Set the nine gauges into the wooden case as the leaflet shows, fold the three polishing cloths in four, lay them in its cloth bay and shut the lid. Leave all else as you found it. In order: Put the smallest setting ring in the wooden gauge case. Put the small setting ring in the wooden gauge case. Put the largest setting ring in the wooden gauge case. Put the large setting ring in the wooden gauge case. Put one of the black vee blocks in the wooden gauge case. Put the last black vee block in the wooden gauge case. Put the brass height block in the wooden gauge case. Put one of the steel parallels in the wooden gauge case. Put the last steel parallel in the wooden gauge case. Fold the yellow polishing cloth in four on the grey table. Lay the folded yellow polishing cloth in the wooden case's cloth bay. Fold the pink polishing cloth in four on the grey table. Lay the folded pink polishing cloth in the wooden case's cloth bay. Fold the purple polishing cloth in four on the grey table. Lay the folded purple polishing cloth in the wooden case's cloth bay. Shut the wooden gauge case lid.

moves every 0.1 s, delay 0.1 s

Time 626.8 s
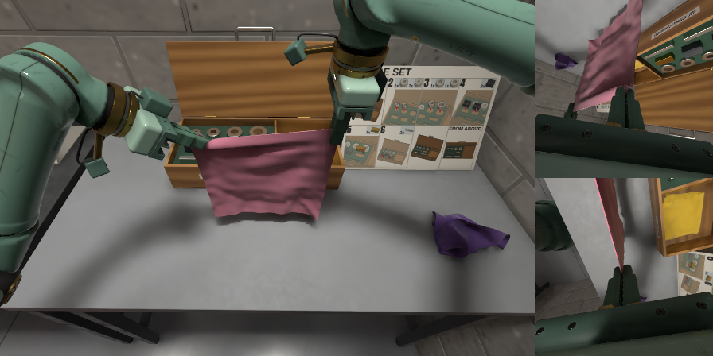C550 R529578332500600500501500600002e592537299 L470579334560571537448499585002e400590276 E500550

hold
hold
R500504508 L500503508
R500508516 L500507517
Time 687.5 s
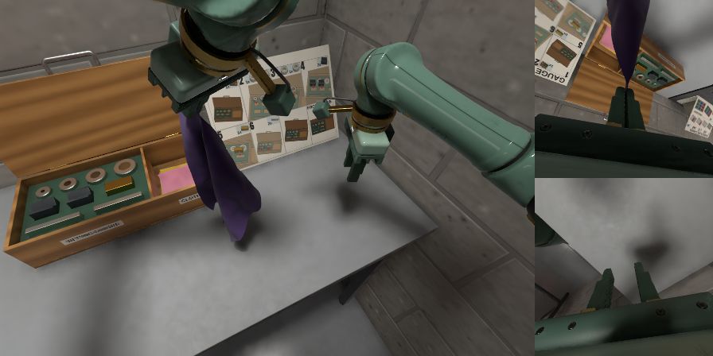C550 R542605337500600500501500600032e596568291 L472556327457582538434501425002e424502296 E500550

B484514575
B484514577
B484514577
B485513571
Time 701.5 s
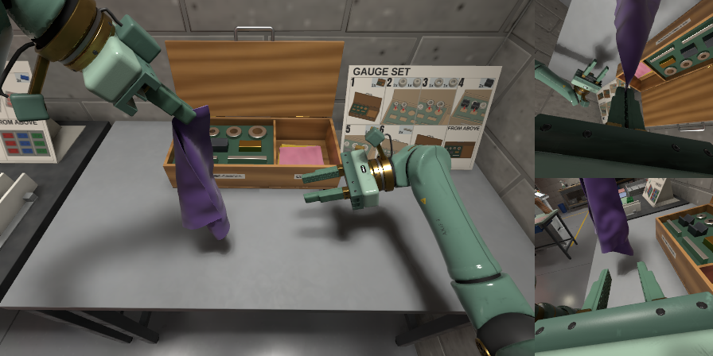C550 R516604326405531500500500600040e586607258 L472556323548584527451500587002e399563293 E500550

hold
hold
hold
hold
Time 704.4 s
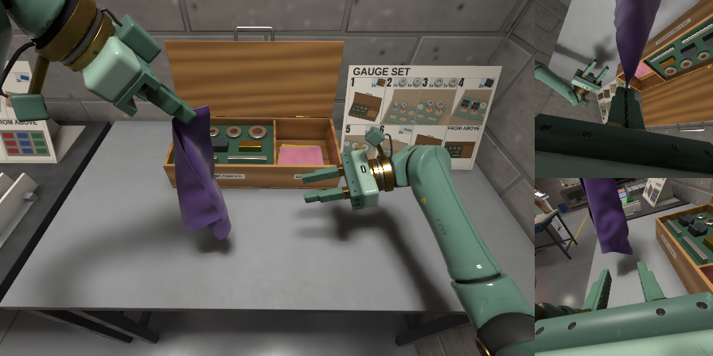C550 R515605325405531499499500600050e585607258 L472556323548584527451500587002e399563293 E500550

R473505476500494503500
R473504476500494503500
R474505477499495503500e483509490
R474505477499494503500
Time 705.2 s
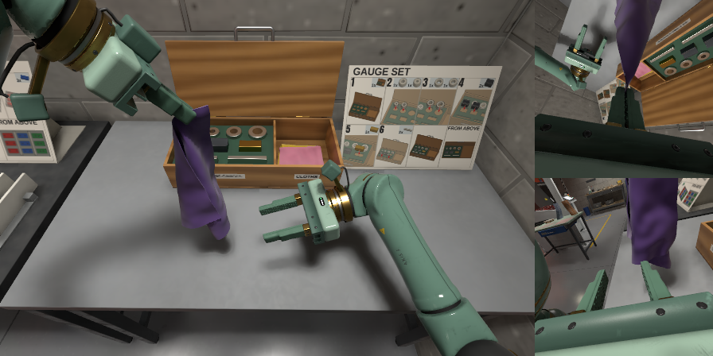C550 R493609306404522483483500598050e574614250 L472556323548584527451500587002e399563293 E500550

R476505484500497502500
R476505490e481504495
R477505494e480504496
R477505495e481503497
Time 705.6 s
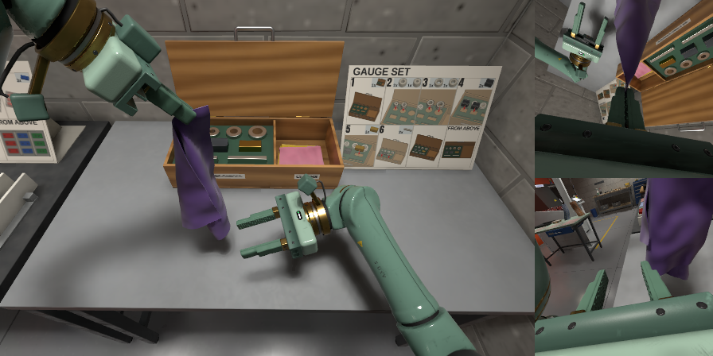C550 R483611301404520480480500598050e566615248 L472556323548584527451500587002e399563293 E500550

R478505495e483502498
R479504496500500500500e484501498
R486503501
R493501507
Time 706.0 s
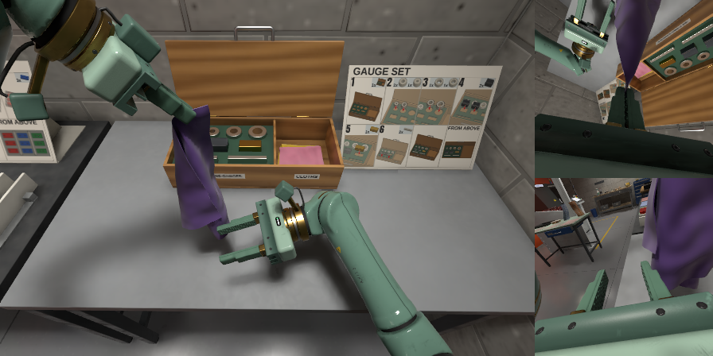C550 R475612300404520480480500598050e560616248 L472556323548584527451500587002e399563293 E500550

R498500510
R499499510
R498499510
R498499511
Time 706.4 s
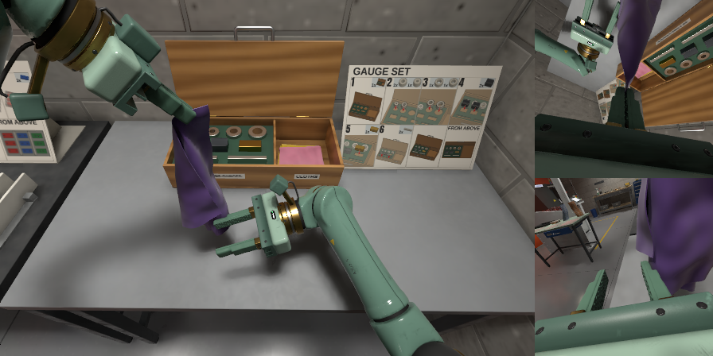C550 R474612304404520480480500598050e558615251 L472556323548584527451500587002e399563293 E500550

R498500511
R498500510
R498500510
R498499509
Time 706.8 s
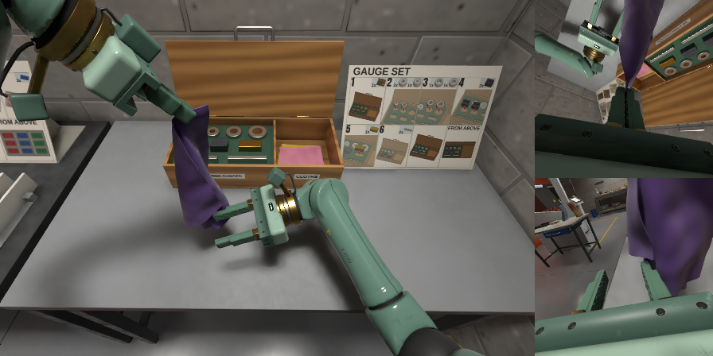C550 R473612309404520480480500598050e557613256 L472556323548584527451500587002e399563293 E500550

R499499506
hold
hold
hold
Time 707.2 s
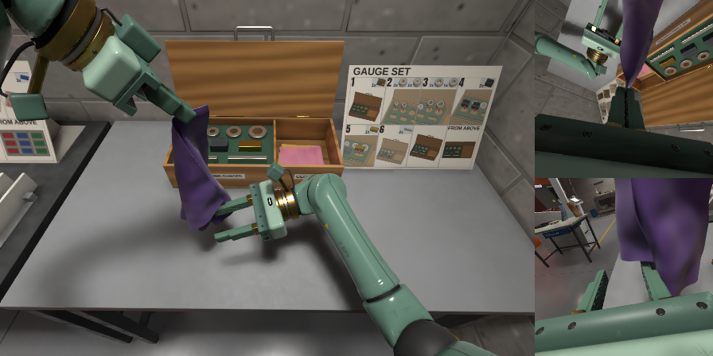C550 R472612310404520480480500598050e557613257 L472556323548584527451500587002e399563293 E500550

hold
hold
R501500500
hold
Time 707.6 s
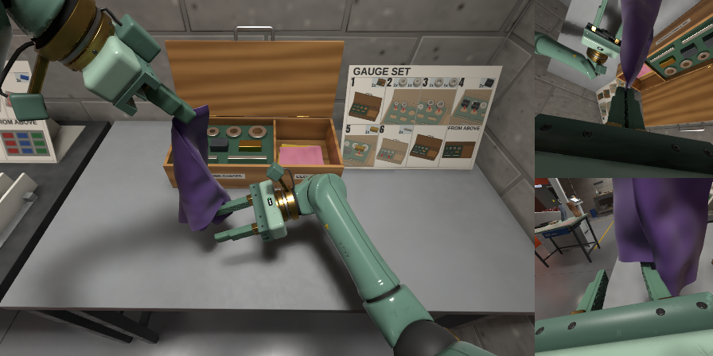C550 R472612310404520480480500598050e557613257 L472556323548584527451500587002e399563293 E500550

hold
hold
R500500499
hold
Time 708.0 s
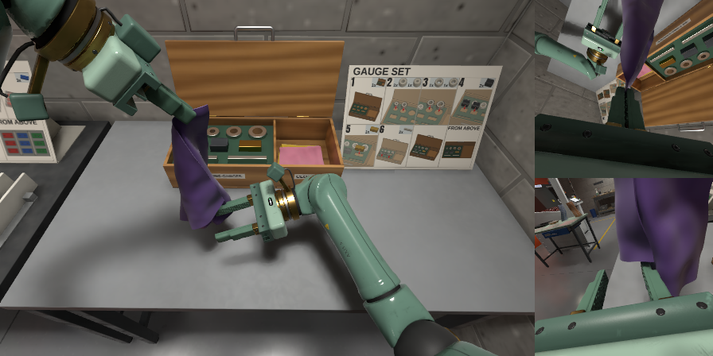C550 R473612310404520480480500598050e557613257 L472556323548584527451500587002e399563293 E500550

hold
hold
hold
hold
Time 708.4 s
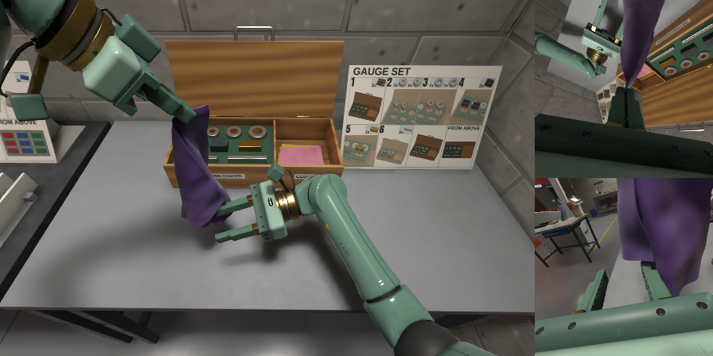C550 R473612310404520480480500598050e557613257 L472556323548584527451500587002e399563293 E500550

hold
hold
hold
hold
hold
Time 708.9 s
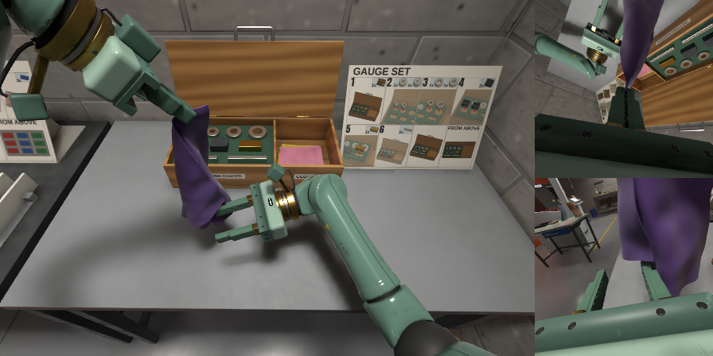C550 R473612310404520480480500598050e557613257 L472556323548584527451500587002e399563293 E500550

hold
hold
hold
hold
hold
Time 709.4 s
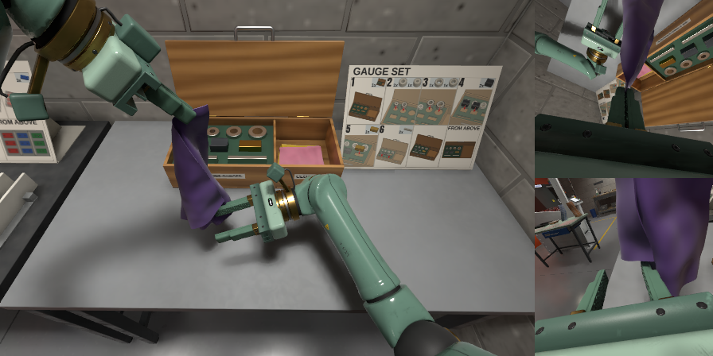C550 R473612310404520480480500598050e557613257 L472556323548584527451500587002e399563293 E500550

hold
hold
hold
R498498499499500505500
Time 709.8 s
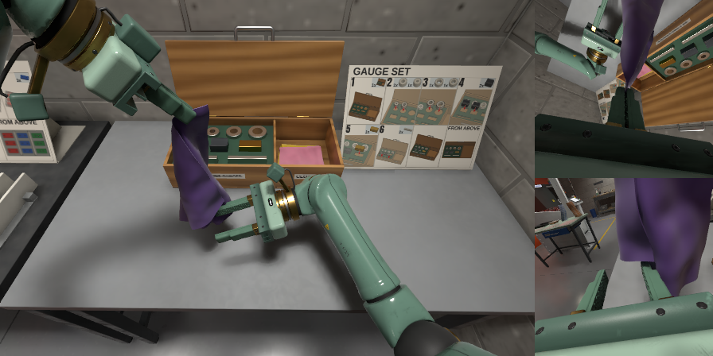C550 R473612310404520480480500598050e557613257 L472556323548584527451500587002e399563293 E500550

R495496499498500510500
R494496499497500512500
R494495498497501511500
R494495498498501512500
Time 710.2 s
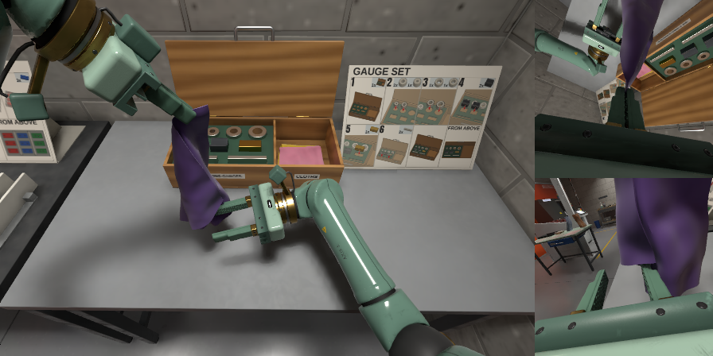C550 R471611310402507480480500598050e553613255 L472556323548584527451500587002e399563293 E500550

R495495497498500511500
R498498494499500507500
R501499490
R502500488e499504488
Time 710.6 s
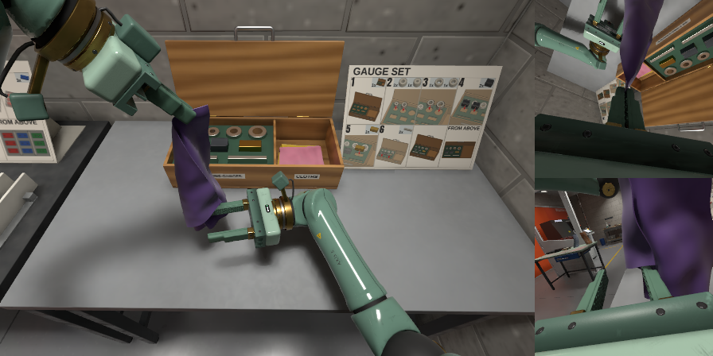C550 R469610308402494480480500598050e551614251 L472556323548584527451500587002e399563293 E500550

R502500488
R502500488
R503500488
R503500487
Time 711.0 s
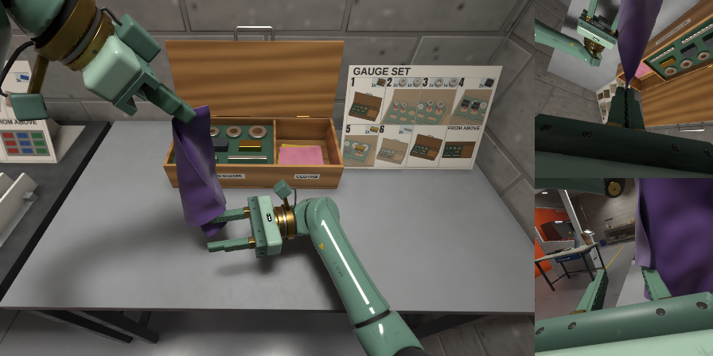C550 R470610303402494480480500598050e552616247 L472556323548584527451500587002e399563293 E500550

R502500487
R502500488
R503500488
R503501488
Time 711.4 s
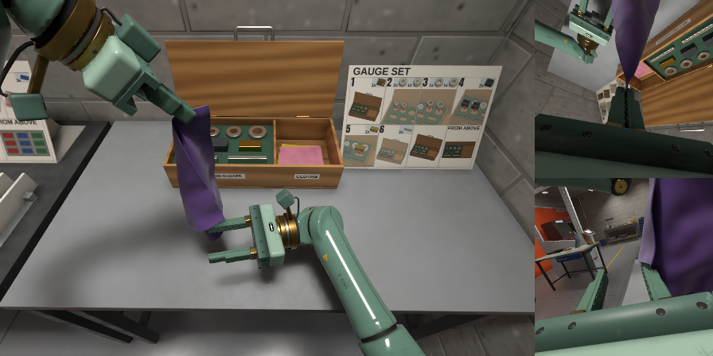C550 R471610298402494480480500598050e553617242 L472556323548584527451500587002e399563293 E500550

R502500489
R501500493
hold
hold
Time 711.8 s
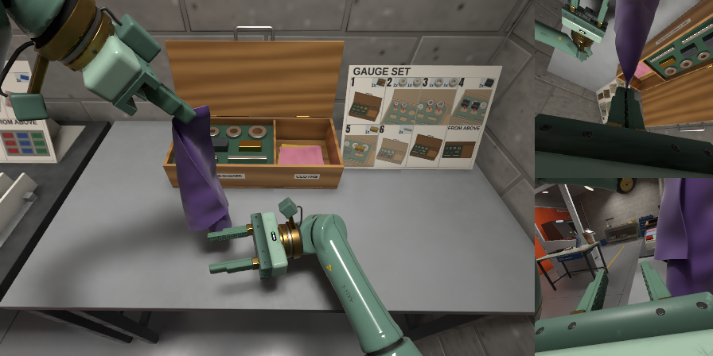C550 R472610295402494480480500598050e554617239 L472556323548584527451500587002e399563293 E500550

hold
R500499499
hold
hold
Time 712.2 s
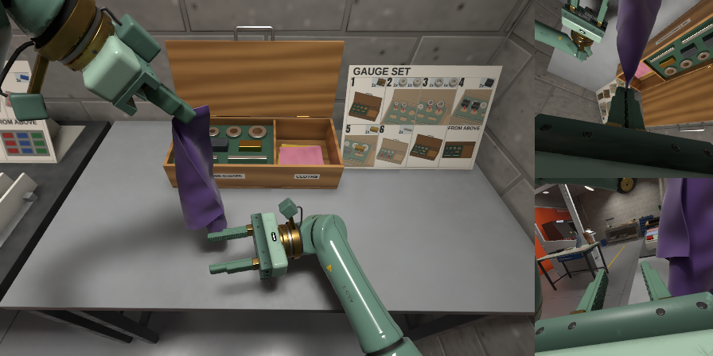C550 R472610295402494480480500598050e554617239 L472556323548584527451500587002e399563293 E500550

hold
hold
hold
hold
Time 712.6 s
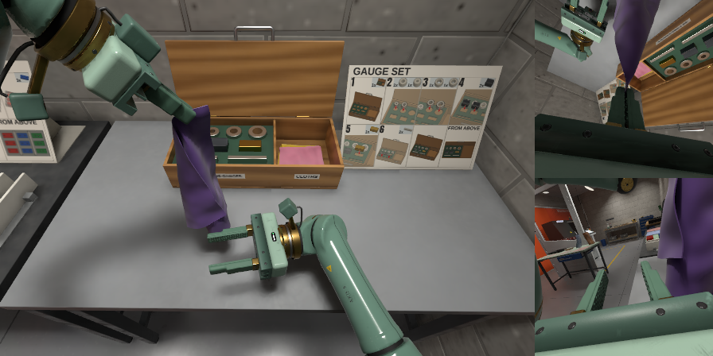C550 R472610295402494480480500598050e554617239 L472556323548584527451500587002e399563293 E500550

hold
hold
hold
hold
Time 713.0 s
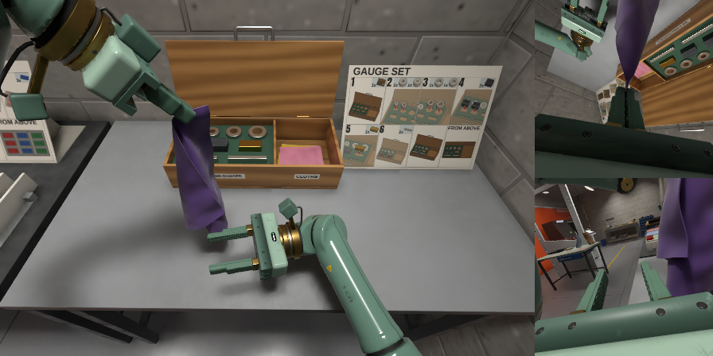C550 R472610295402494480480500598050e554617239 L472556323548584527451500587002e399563293 E500550

hold
hold
hold
hold
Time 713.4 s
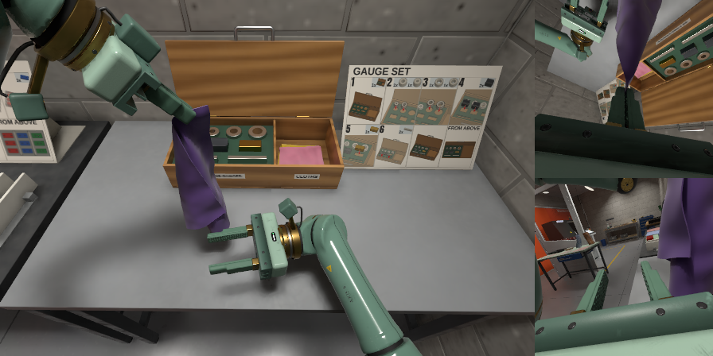C550 R472610295402494480480500598050e554617239 L472556323548584527451500587002e399563293 E500550

hold
hold
hold
hold
